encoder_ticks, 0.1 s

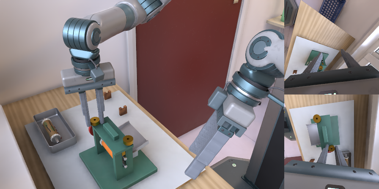R joints 44 24 -47 80 46 -98 140, 656 -210 924, 0 0 -100, 97 -23 0, 27. L joints 74 34 -109 122 34 -71 -127, 556 94 986, 46 -13 -88, 70 66 26, 80. Torso joints 916. Base. Camera 853 365 1428, -43 -69 -58, -84 53 -1
2553,2319,1512,2955,2567,931,3638,27,2890,2430,813,3433,2431,1242,600,80,916,0,0,2048

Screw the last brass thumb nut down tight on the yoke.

2552,2318,1515,2953,2565,930,3651,20,2890,2430,813,3433,2431,1242,600,80,916,0,0,2048
